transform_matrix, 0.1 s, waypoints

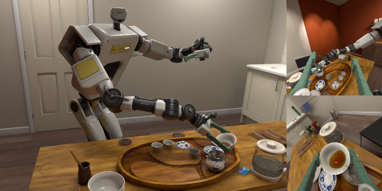R 886 -170 170, 76 36 -55, 22 -93 -31, 100. L 603 158 516, 4 -100 -7, -97 -2 -25, 124. Camera 1026 -1272 711, -46 84 -30, 87 49 2
right matrix: 0.616 0.215 0.758 0.886 -0.116 -0.927 0.357 -0.170 0.780 -0.307 -0.546 0.170; gripper: 0.100
left matrix: -0.246 -0.968 0.043 0.603 -0.077 -0.024 -0.997 0.158 0.966 -0.248 -0.068 0.516; gripper: 0.124

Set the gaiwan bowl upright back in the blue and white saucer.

right matrix: 0.662 0.198 0.722 0.887 -0.045 -0.952 0.302 -0.169 0.748 -0.233 -0.622 0.171; gripper: 0.091
left matrix: -0.243 -0.969 0.043 0.603 -0.078 -0.025 -0.997 0.158 0.967 -0.246 -0.070 0.516
